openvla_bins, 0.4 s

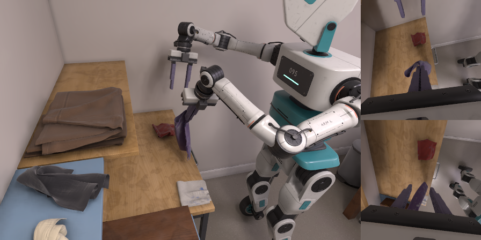R -7 -157 1103, -13 94 30, 95 3 31, 60. L 35 -14 965, -26 49 83, 95 0 30, 3. Base. Camera 1575, 3 -83 -55

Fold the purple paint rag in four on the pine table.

128 128 128 128 128 128 120 128 128 128 128 128 128 1 128 128 128
